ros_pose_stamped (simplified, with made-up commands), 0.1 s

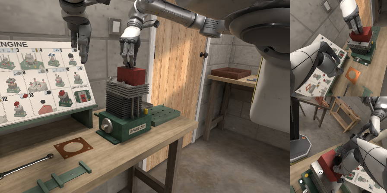R 614 -26 322, 0 0 -100, -44 90 0, 31, tips 15 26 134, 27 73 136, 6 74 136, -11 45 62. L 594 197 351, 0 0 -100, -81 58 0, 11, tips 15 -31 134, 16 -69 135, 7 -47 80, -11 -44 72. Base. Camera 42 512 422, 64 -71 -29, -73 -68 6
right_pose: {position: {x: 0.6143, y: -0.0256, z: 0.3222}, orientation: {x: -0.225, y: 0.974, z: 0.000, w: 0.000}}
right_gripper: {position: 0.0309}
right_thumb: {thumb_x: 0.0146, thumb_y: 0.0263, thumb_z: 0.1341}
right_index: {index_x: 0.0268, index_y: 0.0727, index_z: 0.1361}
right_middle: {middle_x: 0.0064, middle_y: 0.0741, middle_z: 0.1359}
right_ring: {ring_x: -0.0105, ring_y: 0.0447, ring_z: 0.0623}
left_pose: {position: {x: 0.5939, y: 0.1969, z: 0.3507}, orientation: {x: -0.458, y: 0.889, z: -0.002, w: 0.001}}
left_gripper: {position: 0.0110}
left_thumb: {thumb_x: 0.0154, thumb_y: -0.0312, thumb_z: 0.1344}
left_index: {index_x: 0.0163, index_y: -0.0695, index_z: 0.1354}
left_middle: {middle_x: 0.0066, middle_y: -0.0473, middle_z: 0.0803}
left_ring: {ring_x: -0.0107, ring_y: -0.0436, ring_z: 0.0716}
base: {forward: 0.0000, left: 0.0000, turn_left: 0.000}

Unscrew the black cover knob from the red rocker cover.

right_pose: {position: {x: 0.6139, y: -0.0270, z: 0.3223}, orientation: {x: -0.006, y: 1.000, z: -0.002, w: 0.000}}
right_gripper: {position: 0.0322}
right_thumb: {thumb_x: 0.0146, thumb_y: 0.0255, thumb_z: 0.1340}
right_index: {index_x: 0.0269, index_y: 0.0733, index_z: 0.1362}
right_middle: {middle_x: 0.0064, middle_y: 0.0749, middle_z: 0.1359}
right_ring: {ring_x: -0.0106, ring_y: 0.0447, ring_z: 0.0625}
left_pose: {position: {x: 0.5934, y: 0.1963, z: 0.3510}, orientation: {x: -0.458, y: 0.889, z: -0.001, w: 0.001}}
left_gripper: {position: 0.0116}
left_thumb: {thumb_x: 0.0156, thumb_y: -0.0312, thumb_z: 0.1344}
left_index: {index_x: 0.0164, index_y: -0.0697, index_z: 0.1357}
left_middle: {middle_x: 0.0065, middle_y: -0.0472, middle_z: 0.0804}
left_ring: {ring_x: -0.0107, ring_y: -0.0436, ring_z: 0.0713}
base: {forward: 0.0001, left: 0.0000, turn_left: 0.001}
